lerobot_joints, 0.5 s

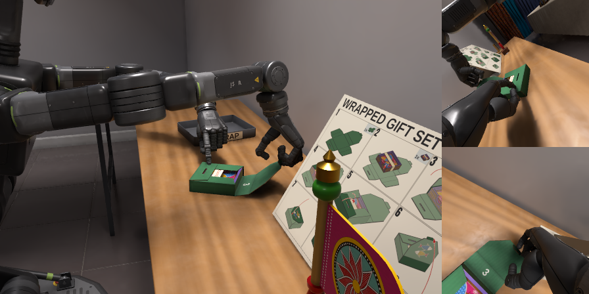R joints 116 32 -104 50 93 -79 36, 688 -307 831, -36 12 -93, 88 -30 -38, 21, tips 17 21 106, 17 69 106, 6 44 74, -10 41 66, -21 39 60. L joints 100 12 -89 66 123 -53 -52, 579 -106 787, -1 -21 -98, 5 98 -21, 0, tips 33 -78 95, 29 -109 121, 6 -40 64, -10 -38 58, -22 -37 55. Torso joints 129. Base. Camera 299 -1102 1211, 28 89 -35, 95 -31 -2
{"right_j1.pos": 116.3, "right_j2.pos": 32.3, "right_j3.pos": -103.5, "right_j4.pos": 50.3, "right_j5.pos": 93.3, "right_j6.pos": -78.8, "right_j7.pos": 36.3, "right_grip.pos": 22, "right_thumb_x.pos": 16.7, "right_thumb_y.pos": 20.8, "right_thumb_z.pos": 106.0, "right_index_x.pos": 17.1, "right_index_y.pos": 69.4, "right_index_z.pos": 106.4, "right_middle_x.pos": 6.3, "right_middle_y.pos": 43.7, "right_middle_z.pos": 74.4, "right_ring_x.pos": -9.6, "right_ring_y.pos": 40.6, "right_ring_z.pos": 65.9, "right_little_x.pos": -21.2, "right_little_y.pos": 38.8, "right_little_z.pos": 59.6, "left_j1.pos": 100.2, "left_j2.pos": 11.6, "left_j3.pos": -88.7, "left_j4.pos": 65.7, "left_j5.pos": 122.6, "left_j6.pos": -52.9, "left_j7.pos": -52.2, "left_grip.pos": 0, "left_thumb_x.pos": 33.0, "left_thumb_y.pos": -77.6, "left_thumb_z.pos": 94.9, "left_index_x.pos": 28.9, "left_index_y.pos": -109.2, "left_index_z.pos": 120.7, "left_middle_x.pos": 5.7, "left_middle_y.pos": -40.3, "left_middle_z.pos": 64.1, "left_ring_x.pos": -10.1, "left_ring_y.pos": -37.9, "left_ring_z.pos": 58.4, "left_little_x.pos": -22.0, "left_little_y.pos": -37.5, "left_little_z.pos": 54.7, "t1.pos": 128.6, "forward.pos": 0.0, "left.pos": 0.0, "turn_left.pos": 0.0}

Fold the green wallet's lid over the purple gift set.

{"right_j1.pos": 122.8, "right_j2.pos": 37.3, "right_j3.pos": -104.5, "right_j4.pos": 65.5, "right_j5.pos": 94.7, "right_j6.pos": -83.5, "right_j7.pos": 45.6, "right_grip.pos": 22, "right_thumb_x.pos": 16.6, "right_thumb_y.pos": 20.8, "right_thumb_z.pos": 106.5, "right_index_x.pos": 16.7, "right_index_y.pos": 70.5, "right_index_z.pos": 107.5, "right_middle_x.pos": 6.3, "right_middle_y.pos": 43.7, "right_middle_z.pos": 74.5, "right_ring_x.pos": -9.6, "right_ring_y.pos": 40.6, "right_ring_z.pos": 66.0, "right_little_x.pos": -20.6, "right_little_y.pos": 38.8, "right_little_z.pos": 58.9, "left_j1.pos": 100.6, "left_j2.pos": 11.0, "left_j3.pos": -90.2, "left_j4.pos": 65.5, "left_j5.pos": 121.4, "left_j6.pos": -52.9, "left_j7.pos": -51.0, "left_grip.pos": 0, "left_thumb_x.pos": 33.1, "left_thumb_y.pos": -77.7, "left_thumb_z.pos": 95.0, "left_index_x.pos": 25.6, "left_index_y.pos": -99.6, "left_index_z.pos": 124.8, "left_middle_x.pos": 5.7, "left_middle_y.pos": -40.2, "left_middle_z.pos": 64.8, "left_ring_x.pos": -10.1, "left_ring_y.pos": -38.0, "left_ring_z.pos": 58.3, "left_little_x.pos": -21.7, "left_little_y.pos": -37.7, "left_little_z.pos": 55.3, "t1.pos": 128.0, "forward.pos": 0.0, "left.pos": 0.0, "turn_left.pos": 0.0}
